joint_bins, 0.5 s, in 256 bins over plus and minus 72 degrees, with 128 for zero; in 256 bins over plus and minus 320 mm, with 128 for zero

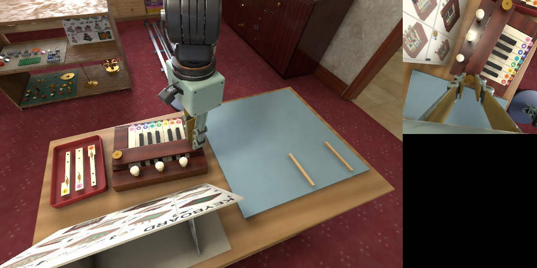R joints 19 56 78 0 46 -121, 912 -306 870, 0 0 -100, -98 -20 0, 26. Torso joints 146. Camera 1246 -414 1332, -58 23 -78, 33 94 2

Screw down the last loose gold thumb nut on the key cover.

128 128 128 128 128 207 24 128
